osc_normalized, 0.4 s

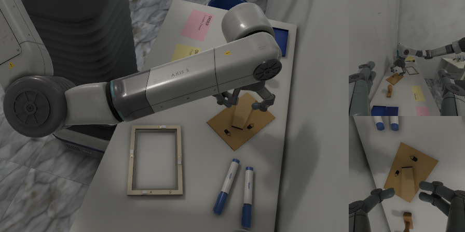R 618 -248 57, 20 0 -98, -98 10 -20, 44, tips 0 -31 130, 12 30 131, -12 30 131. L 572 118 327, -5 -100 -7, -100 5 7, 126, tips 0 75 145, 12 -74 147, -12 -74 147. Camera 547 -648 646, -12 48 -87, 96 28 2

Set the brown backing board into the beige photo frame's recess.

[0.047, 0.016, -0.240, 0.006, 0.293, -0.001, 0.30, 0.000, 0.000, 0.000, 0.000, 0.000, 0.000, 0.000, 0.000, 0.000, 0.004, 0.000, -0.002, 0.000, 0.000, 0.000, -1.00, 0.000, 0.000, 0.000, 0.000, 0.000, 0.000, 0.000, 0.000, 0.000]
